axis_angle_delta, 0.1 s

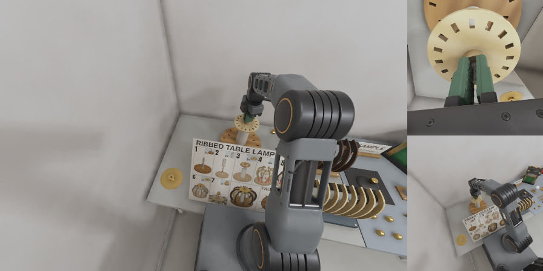R 557 59 212, -2 -1 -100, -91 -41 2, 8. Base. Camera 16 180 737, 61 10 -79, 17 -99 0

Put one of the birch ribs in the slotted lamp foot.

position: -1.5 -0.7 0.5; rotation: -0.46 0.89 0.02 1.6; gripper: 0.0
base: 0.0 0.0 0.0
